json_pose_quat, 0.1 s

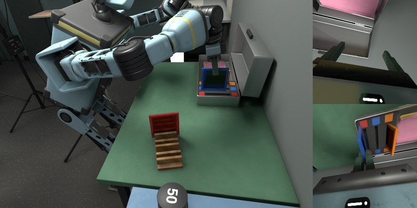R 621 -148 162, 17 1 -98, -3 100 1, 8. L 588 227 222, 76 2 -65, -1 100 2, 110. Base. Camera 570 -889 542, -21 78 -58, 98 20 -9
{"right": {"position": [0.621, -0.148, 0.162], "rotation": [0.087, -0.015, 0.996, 0.005], "gripper": 0.008}, "left": {"position": [0.588, 0.227, 0.222], "rotation": [0.418, -0.002, 0.908, 0.009], "gripper": 0.110}, "base": [0.000, 0.000, 0.000]}

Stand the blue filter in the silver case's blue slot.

{"right": {"position": [0.636, -0.108, 0.154], "rotation": [0.087, -0.006, 0.996, 0.004], "gripper": 0.000}}
